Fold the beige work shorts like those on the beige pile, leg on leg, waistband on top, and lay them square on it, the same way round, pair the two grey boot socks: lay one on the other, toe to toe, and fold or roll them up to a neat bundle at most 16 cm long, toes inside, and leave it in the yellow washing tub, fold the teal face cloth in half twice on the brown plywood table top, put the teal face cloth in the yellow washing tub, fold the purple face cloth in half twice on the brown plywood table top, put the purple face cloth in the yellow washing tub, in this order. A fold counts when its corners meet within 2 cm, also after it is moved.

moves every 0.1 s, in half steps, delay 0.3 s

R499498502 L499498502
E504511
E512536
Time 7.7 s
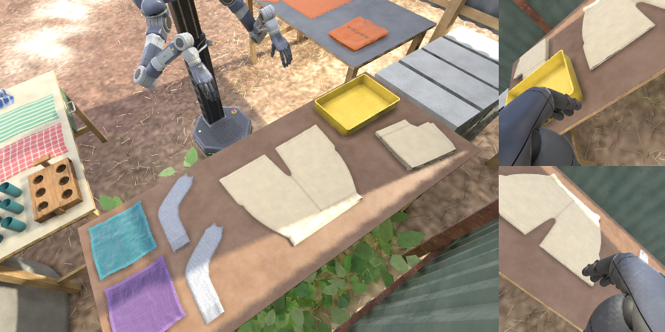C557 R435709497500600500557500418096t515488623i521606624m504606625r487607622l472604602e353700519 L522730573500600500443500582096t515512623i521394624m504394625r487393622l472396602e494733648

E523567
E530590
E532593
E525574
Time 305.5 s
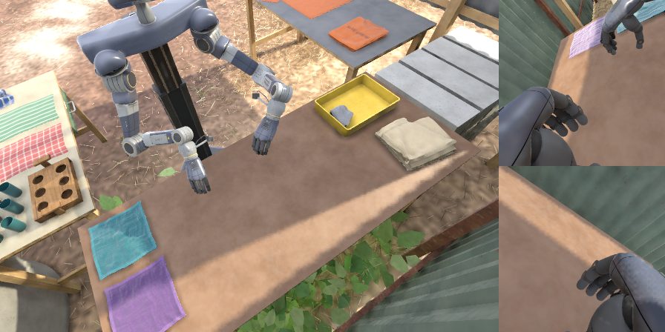C557 R422748386505599487533486407054t515512625i521581626m504582625r487582621l472584609e339730435 L487721414494600493558509581049t515485624i521421625m504421626r487421622l472419609e493704506

B497450493
B497453494
B498457494
B498461495
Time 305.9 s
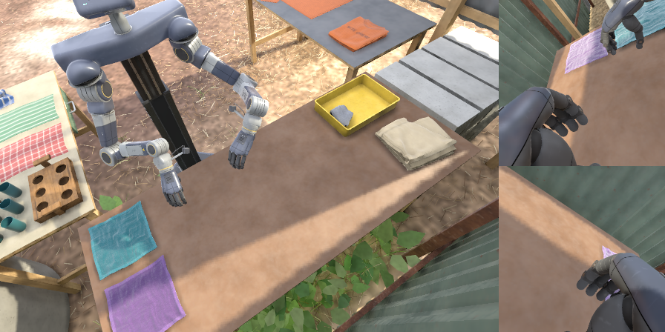C557 R398748373505599487531486406054t515512625i521581626m504582625r487582621l472584609e316730424 L464722400494600493559509580049t515485624i521421625m504421626r487421622l472419609e472704491

B498465496
B498469496
B499474497
B499479497
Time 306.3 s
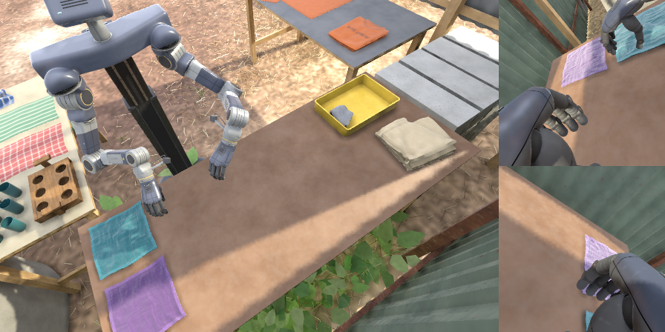C557 R381748364504599487529486405054t515512625i521581626m504582625r487582621l472584609e300730416 L447722389494600493561509579049t515485624i521421625m504421626r487421622l472419609e457704481

B499483498
B499487498
B500492499
hold
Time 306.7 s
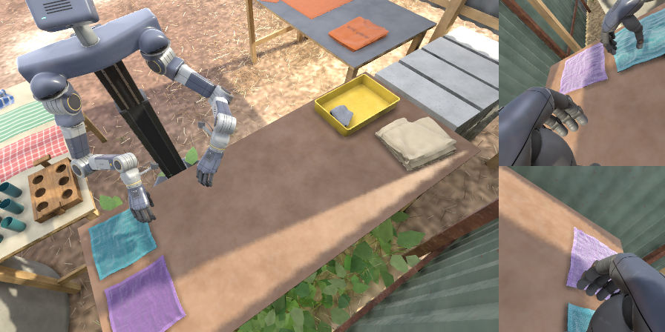C557 R372748359504599487529486405054t515512625i521581626m504582625r487582621l472584609e292730412 L438722384494600493561509578049t515485624i521421625m504421626r487421622l472419609e450704476

hold
hold
hold
hold
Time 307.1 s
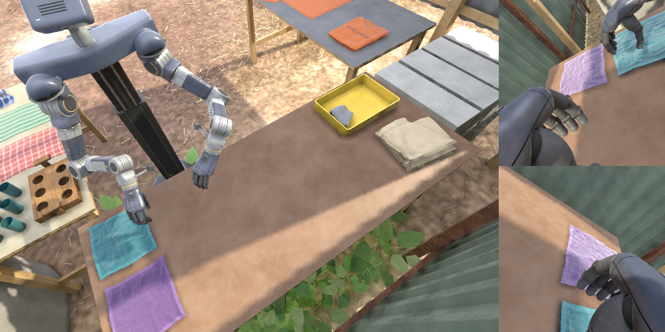C557 R369748358504599487528486405054t515512625i521581626m504582625r487582621l472584609e289730411 L436721382494600493562509578049t515485624i521421625m504421626r487421622l472419609e446704474

hold
hold
hold
hold
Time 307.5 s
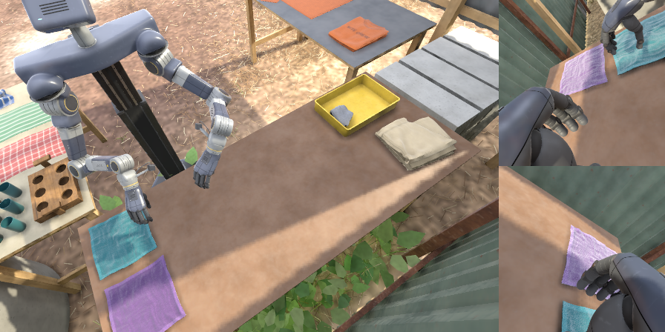C557 R370748358504599487528486405054t515512625i521581626m504582625r487582621l472584609e289730411 L436722383494600493561509578049t515485624i521421625m504421626r487421622l472419609e447704474

hold
R498506501e500506498 L498506501e500506498
R498522501e500522498 L498520501e500520498
R498538501e500536498 L498536501e499536498
R500548502e500542502 L500548502e498544500
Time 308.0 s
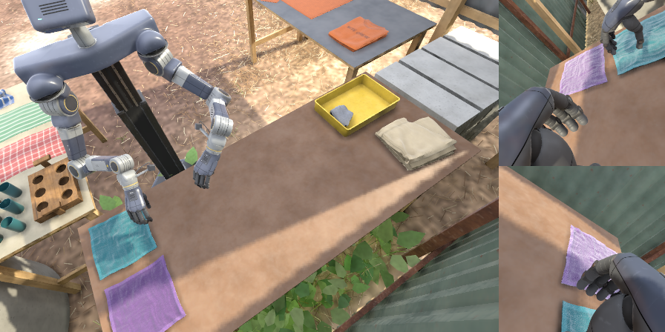C557 R370748358504599487528486405054t515512625i521581626m504582625r487582621l472584609e289730411 L436722383494600493561509578049t515485624i521421625m504421626r487421622l472419609e446704474

R500548502e501542504 L500550502e498544500
R498544501e500540502 L500544502e498542500
R496538501e501538496 L498536501e500538498
R498536501e501540496 L498536501e500538498
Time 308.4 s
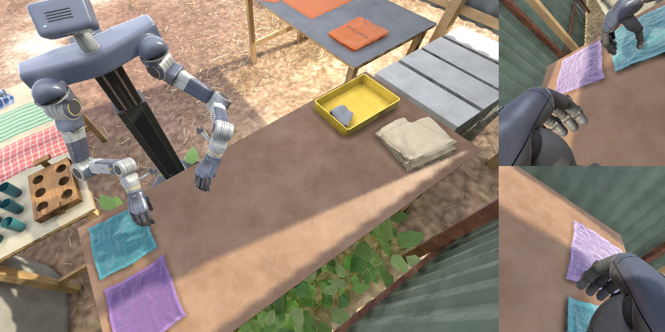C557 R370758358504599487528486405054t515512625i521581626m504582625r487582621l472584609e289739412 L436731383494600493561509578049t515485624i521421625m504421626r487421622l472419609e446713474

R498538500e503540497 L498538501e500540498
R498534500e501538494 L498536501e501538496
R500524502e503532488 L498524501e503530495
hold
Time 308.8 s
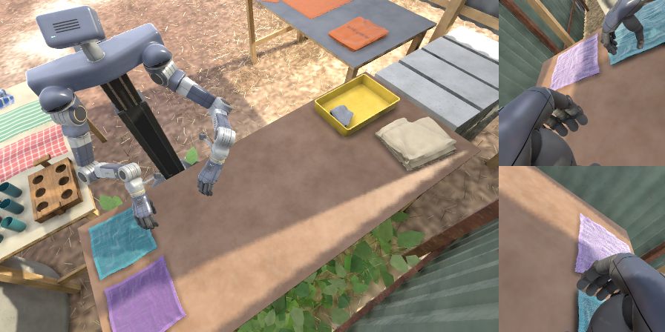C557 R369765358504599487528486405054t515512625i521581626m504582625r487582621l472584609e289746412 L436739383494600493562509578049t515485624i521421625m504421626r487421622l472419609e446720474

hold
hold
hold
R498500501 L500500502
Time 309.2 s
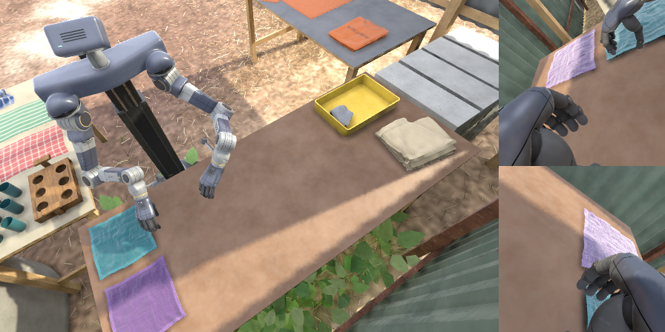C557 R370771358504599487528486405054t515512625i521581626m504582625r487582621l472584609e289753411 L436744383494600493562509578049t515485624i521421625m504421626r487421622l472419609e447726474

Rt500499500 L501500502
R494500501 L505500505500496500500
R489500502502498500500t500497500i500503500m500503500r500503500l500502500 L514500510500492500500
R481498502502496500500 L527500517502488500500
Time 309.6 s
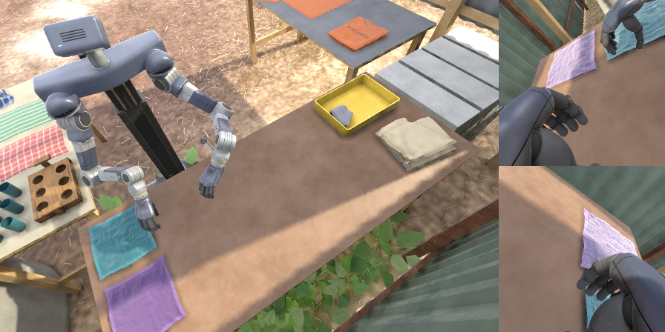C557 R370771358504599487528486405054t515512625i521581626m504582625r487582621l472584609e289752411 L436744383494600493562509578049t515485624i521421625m504421626r487421622l472419609e447726474

R473498500502494500500t500495500i500505500m500505500r500505500l500505500 L538502521502484500500t500499500i500501500m500501500l501501500
R467500499504492501500 L551504528502478500500
R465502500505492503500t500495500i500505500m500505500r500505500l501504499 L560506533502472500500r500501500
R464502498503492503500t500495500i500504500m500505500r500504500l501503499 L566508534501470502500
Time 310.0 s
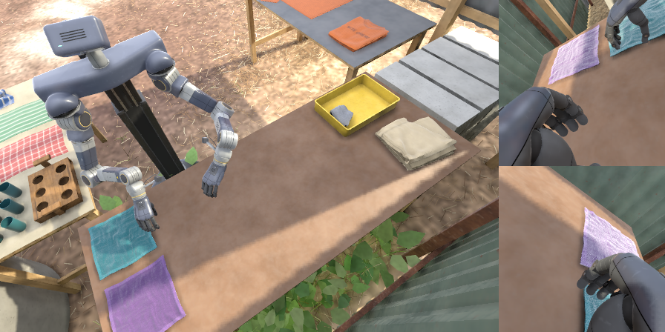C557 R367771358504599488530487405059t515510625i521584626m504584625r487584621l472586609e287753412 L440744385494600493557509582049t515485624i521421625m504421626r487421622l472419609e447727476

R466502498503492503500t500494500i500506500m500506500r500506500l500504498 L566508534503472503500t500499500m500501500
R467504500506492501500t500495500i500505500m500505500r500505500l500504498 L566508534504472501500e508498529
R469504501506492501500t500494500i500506500m500506500r500506500l500506498 L566508532504472501500i500501500r500501500l500501500
R469506499505492503500t500495500i500505500r500505500e482498506 L568508533502470500500
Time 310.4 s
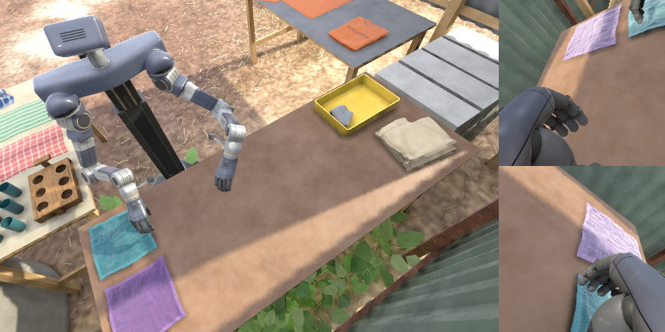C557 R359771358503600491536491407072t515504625i521590626m504590625r487590621l473592608e283755419 L454746392494600494537508592048t515485624i521422626m504422626r487422622l473420609e447729484

R473506500505490503500t500494500i500506500m500506500r500506500l499507497 L568508534502470500500t500499500
R475506500506490501500r500505500l499505498 L566508534504472501500
R479506501504492501500t501494499i500505499m500506500r500506500l500505497 L566510532504472501500t500498500i500501500m500501500r500501500l500501500
R481508502503492503500l500503498 L568510533502470500500t500499500
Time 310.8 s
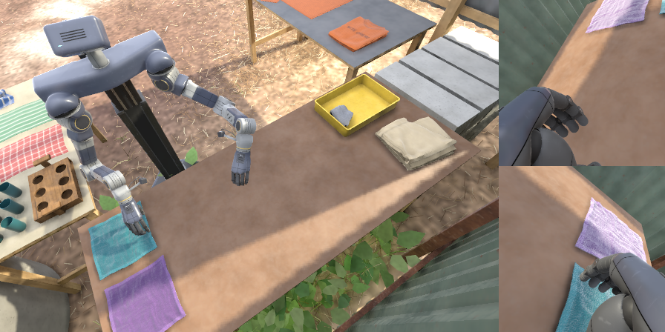C557 R354772358502600495541495409085t515497625i521597626m504597625r487597621l473596606e280755422 L468748398494600495519506598046t515484624i521423626m504423626r487422622l473420609e448729489

R483508502503494503500i500503499m501504500r500503500l500503498 L570510533502470500500t500499500i500501500r500501500l500501500
R485514503504496501500 L570512533504472501500i500501500m500501500e509488512
R487520501t500499500i500501500m500502500r500502500l499504498 L568514533504472501500t500499500i500501500r500501500l500501500e509486512
R489524502t500499500i500501500 L568514533502472499500t500494499i500504499m500502499r500501500
